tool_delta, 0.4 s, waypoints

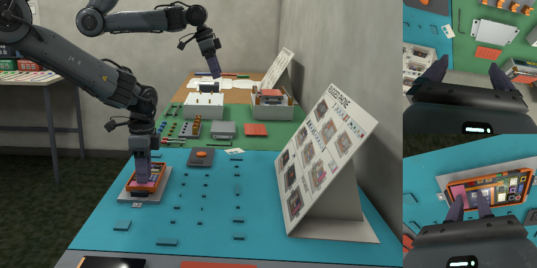R -150 411 899, 0 100 0, 7 0 100, 32. L 56 201 1327, 34 94 -2, 7 0 100, 94. Base. Camera 458, 0 31 95, 100 -1 0

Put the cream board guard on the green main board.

R500500485500500500500 L500500500500500500500 B500500500
